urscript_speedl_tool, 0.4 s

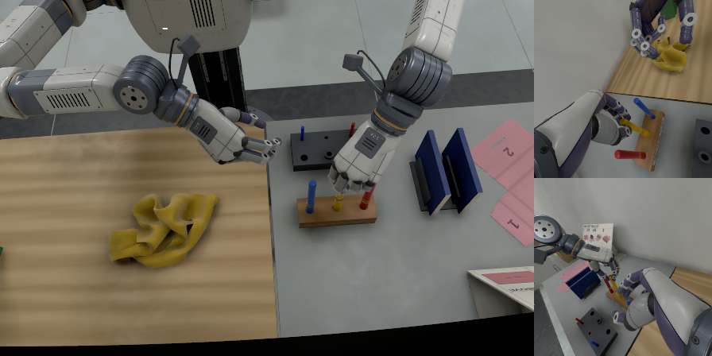R -30 644 415, 69 64 34, 44 0 -90, 33, tips 15 23 124, 24 71 125, 7 71 125, -10 40 66, -22 39 59. L 111 703 356, -5 100 0, 66 3 75, 7, tips 15 -35 125, 24 -58 126, 6 -56 125, -10 -43 57, -22 -41 52. Base. Camera 868, -4 89 46, 100 4 0

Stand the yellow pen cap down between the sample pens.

speedl(in_tool([0.000, 0.000, 0.000, 0.00, 0.00, 0.00]), a=5) # right
rq_move(167) # right
set_thumb([0.000, 0.000, 0.000]) # right
set_index([0.000, 0.000, 0.000]) # right
set_middle([0.000, 0.000, 0.000]) # right
set_ring([0.000, 0.000, 0.000]) # right
set_little([0.000, 0.000, 0.000]) # right
speedl(in_tool([-0.001, 0.000, 0.022, 0.00, 0.00, 0.00]), a=5) # left
rq_move(255) # left
set_thumb([0.000, 0.000, 0.000]) # left
set_index([0.000, 0.000, 0.000]) # left
set_middle([0.000, 0.000, 0.000]) # left
set_ring([0.000, 0.000, 0.000]) # left
set_little([0.000, 0.000, 0.000]) # left
set_base([0.000, 0.000, 0.000])
